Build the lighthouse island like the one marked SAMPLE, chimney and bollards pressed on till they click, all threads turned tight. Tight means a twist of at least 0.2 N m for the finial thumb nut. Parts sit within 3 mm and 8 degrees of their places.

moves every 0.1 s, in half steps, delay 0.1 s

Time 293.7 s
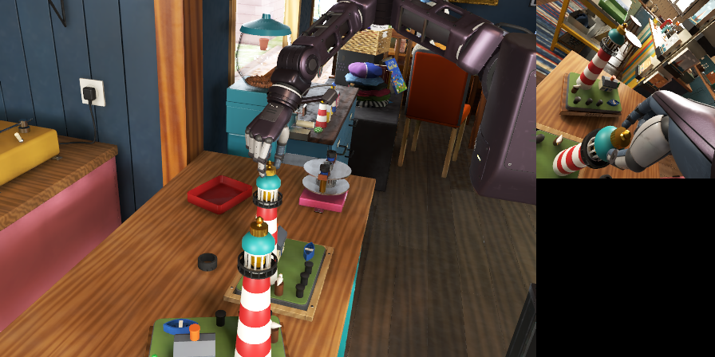C526 R506593455500600501447500415019t513517604i512562606m505537562r492533556l482532550e562522515

R501500497500402500500i501493500
R501498497498424501500t500504500i500493500
R502498495498462501500t500504500i500498499
Rt500502500i500495499
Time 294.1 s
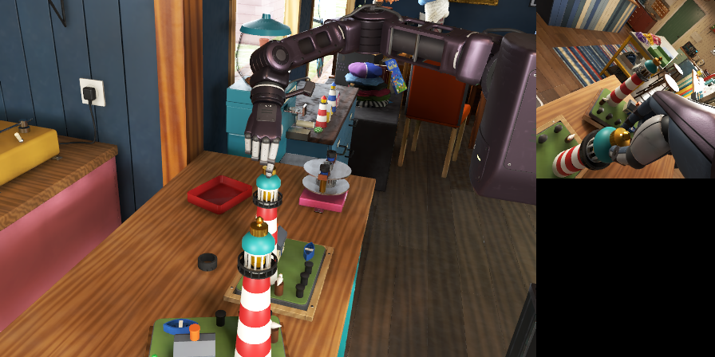C526 R506593454500600500497500400012t513522605i512556606m505537562r492533556l482532550e557539515

Rt501508498i502491497m500500499r500500499l500501499
Rt501513496i502485496m500500497r500500497l501500498
R501500497502520499500t502515495i503484494l501500498
R500500500503560501500t502516495i503484495m500500497l501500498
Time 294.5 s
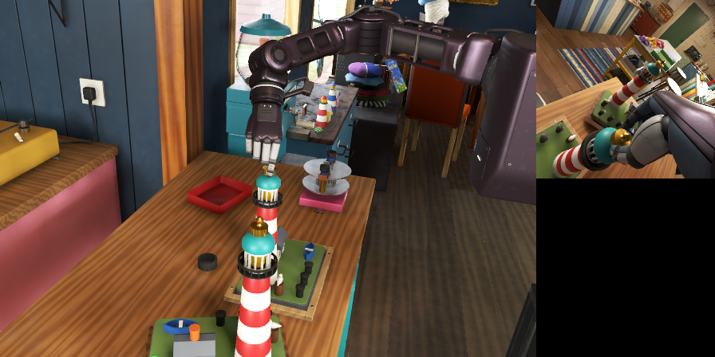C526 R506593454500600500496500400010t512523604i513554605m505537560r492534554l482533549e557539515

R502500499501590502500m500500497r500500498l500500498e532440519
R502498499499592503500t502515496r500500498l500500498
R502498499498580501500m500500497r500500498l500500498
R504500499500572500500e507446489
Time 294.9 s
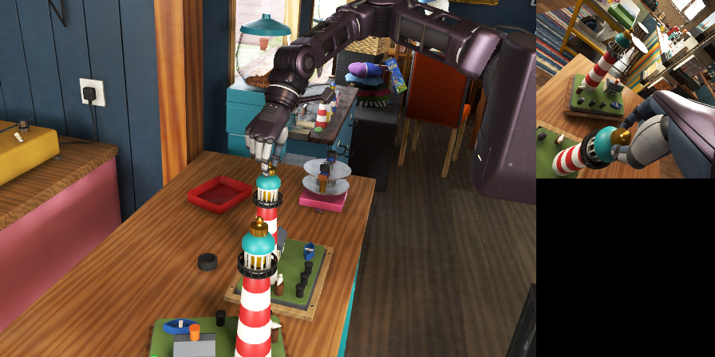C526 R506593454499600501440500420010t511524604i514555606m505537556r492533551l482533546e562526517

R504500499500574500500t504514496i501483494m500500498r500500498l500500498e504490501
R504500499500584500500m500500498r500500498
R502500499498596501500
R502500499501608502500
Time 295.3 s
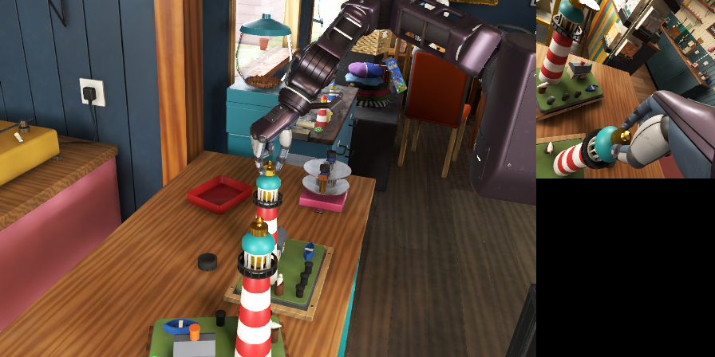C526 R506593454501600501410501457009t512524604i513556606m505537554r492533549l482533544e562525517

R503500497501620502500m500501499r500501499l500501499e442494442
R503500497501628502500e429444400
R503500497503630501500e431406363
R504500499502630499500e445400341
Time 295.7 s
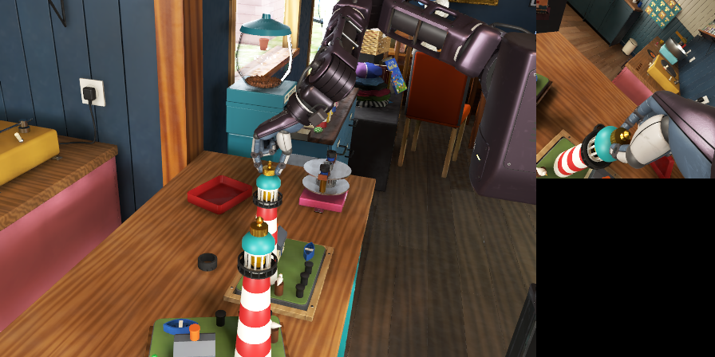C526 R506593454500600499411500546010t513524604i513555605m505538553r492534548l482534543e549518499

R504498499502630499500t501513496r499501499l500501499e463418339
R504498501503630501500e471452356
R504498499503628501500t500512497i502485496l500501500e475494397
R503498497502588499500t500505499i501494499l500500501
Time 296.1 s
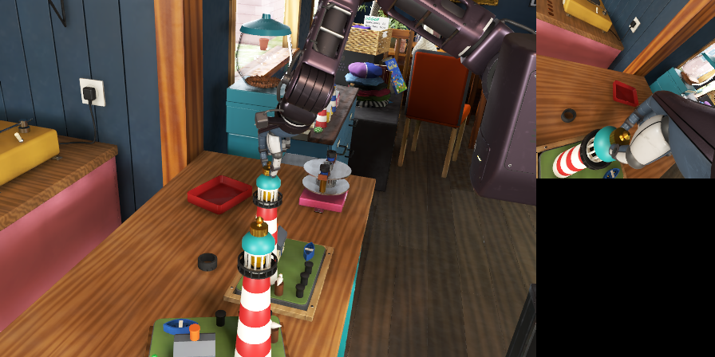C526 R506593454499600500469500595010t514523604i513555605m505538553r491535547l482535543e544507477

Rt501500500i500501500r501499501
R506500498500470500500t501498500i500503500l500499500
R504500499500414500500t501496500i500505500
R504498499502382499500t500494500i500506500m500499503r500500502l500500501e527476560
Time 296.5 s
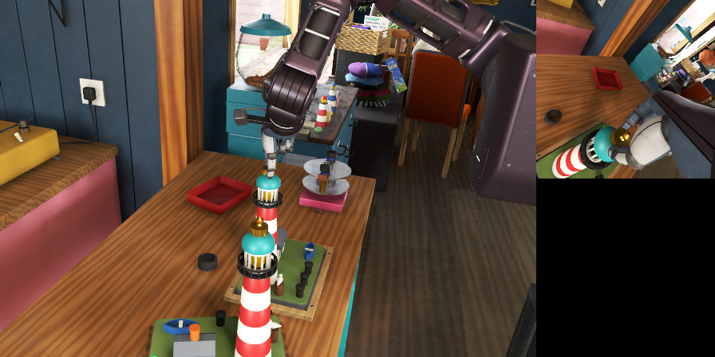C526 R506593454499600500481500598014t514521604i513558606m505538553r492534548l482534543e543508471

R504498499502372499500t499496500m500500505r499501504l501498503e531496595
R501500497499372498500i500502500m500500505r499500504l501499504e535526625
R501500497499372498500m500500505e546544639
R500500500498374501500m500499504r500500502l500500502e557556635
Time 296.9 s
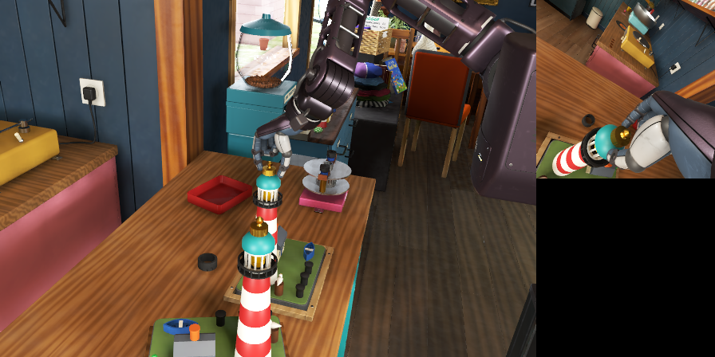C526 R506593454501600501408500539020t513517604i513562606m505537559r492534552l482533547e551510495

R502500499498376501500m500499504r500500502e562556618
R502498499501388502500l500500501e554538583
R501498497500402500500r500500502l500500501
R501500496499412498500l500500501
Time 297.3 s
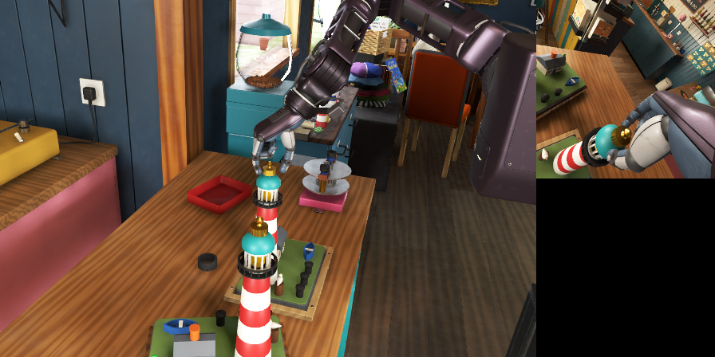C526 R507593454500600501407501462020t513517604i513562606m505536562r492534554l482533548e560516512

R499498496498428501500l500500502
R495496498499444503500e498472482
R496498499501456502500
R499500498501458502500e508570546
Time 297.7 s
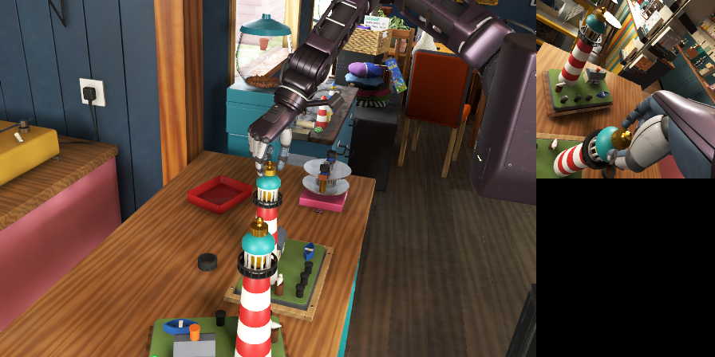C526 R506593454500600501431501428020t513517604i513562606m505536562r492534555l482533550e561512510

R504500499500456500500
R503500501500456500500t500501500i500497499e504588537
R501500497500438500500t500505500i500493499e495596523
R501500496502410499500i500494500
